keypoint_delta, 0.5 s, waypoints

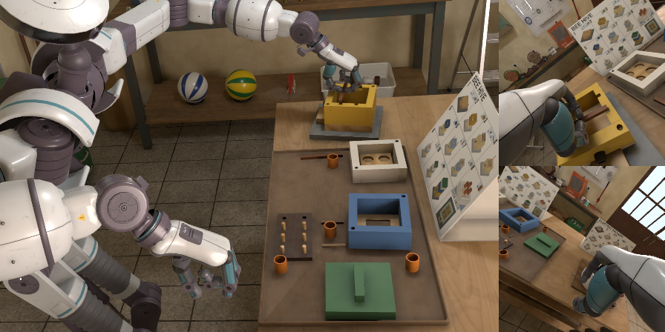R -148 773 732, -1 100 0, 100 1 -9, 21, tips 21 29 153, 23 86 155, 9 55 93. L 219 929 1715, 3 100 0, -97 3 23, 0, tips 24 -44 132, 27 -69 135, 9 -55 79. Base. Camera 1054, -6 57 82, 99 10 0

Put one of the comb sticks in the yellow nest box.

R500500500504500500495500501t500500500i500500500m500500500 L496504502507501497507500498t501496498i501504498m500500500 B500500500
